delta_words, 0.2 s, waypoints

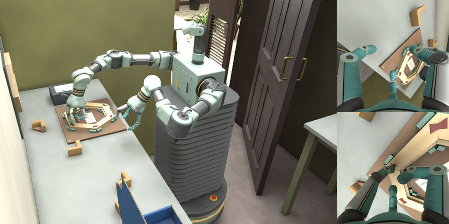R -454 955 1343, -25 95 -18, 75 31 58, 12, tips 0 -3 149, 16 9 108, -17 10 108. L -178 893 1268, -58 81 -12, -71 -57 -42, 83, tips 0 49 146, 43 -25 146, -43 -25 147. Base. Camera 1013, 3 55 84, 100 -5 0

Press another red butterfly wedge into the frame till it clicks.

R left 10 up 10 away 20 tipaway 0 close 1t500503497i500500500m500500500 L tipaway 0 open 1t500500500i500500500m499500500 B500500500
